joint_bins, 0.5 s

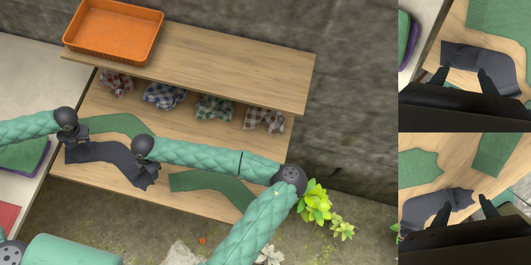R joints 84 26 -96 119 -99 85 -56, 588 50 83, 0 0 -100, -51 -86 0, 65. L joints 73 69 -83 124 80 -86 78, 614 349 82, 0 -1 -100, 39 -92 1, 65. Torso joints 648. Base. Camera -19 -317 1705, 45 12 -89, 28 -96 1

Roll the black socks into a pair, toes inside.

128 128 128 129 128 128 128 150 128 128 128 128 128 127 129 151 128 128 128 128
